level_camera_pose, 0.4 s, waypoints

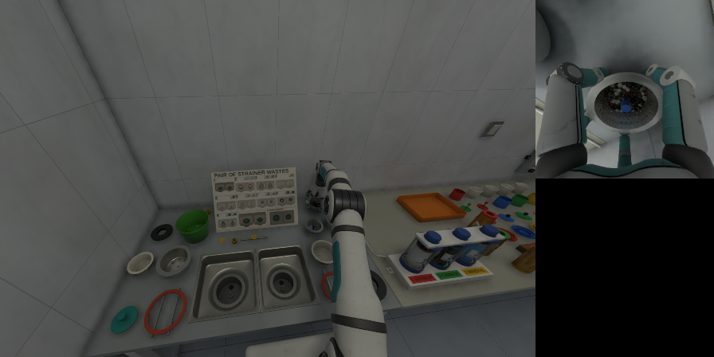R 284 716 765, 0 100 0, -11 0 99, 83, tips 0 -50 146, 42 -14 146, 29 39 146, -29 40 146, -43 -14 146. Base. Camera 1587, 0 57 82, 100 0 0
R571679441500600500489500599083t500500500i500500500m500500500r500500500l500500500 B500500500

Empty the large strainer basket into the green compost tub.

R571672441500600500489500599068t500504500i493503498m496494499r504494499l508503498
